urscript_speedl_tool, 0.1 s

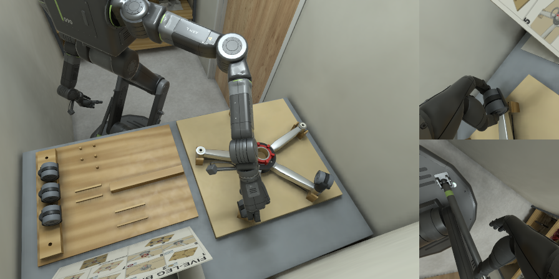R -540 1288 1036, 77 54 35, -63 72 28, 96, tips 15 -12 123, 21 106 124, 4 106 125, -12 107 122, -28 104 102. L 220 820 280, 24 97 6, -22 0 98, 44, tips 15 -17 124, 24 -76 126, 7 -76 126, -10 -43 56, -22 -42 51. Base. Camera 1776, 9 84 54, 99 -11 0

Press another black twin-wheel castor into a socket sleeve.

speedl(in_tool([0.000, 0.000, 0.000, 0.00, 0.00, 0.00]), a=5) # right
rq_move(0) # right
set_thumb([0.000, 0.000, 0.000]) # right
set_index([0.000, 0.000, 0.000]) # right
set_middle([0.000, 0.000, 0.000]) # right
set_ring([0.000, 0.000, 0.000]) # right
set_little([0.000, 0.000, 0.000]) # right
speedl(in_tool([-0.006, 0.003, 0.050, 0.00, 0.00, 0.00]), a=5) # left
rq_move(179) # left
set_thumb([0.000, -0.015, -0.010]) # left
set_index([0.000, 0.000, 0.000]) # left
set_middle([0.000, 0.000, 0.000]) # left
set_ring([0.000, 0.000, 0.000]) # left
set_little([0.000, 0.000, 0.000]) # left
set_base([0.000, 0.000, 0.00])
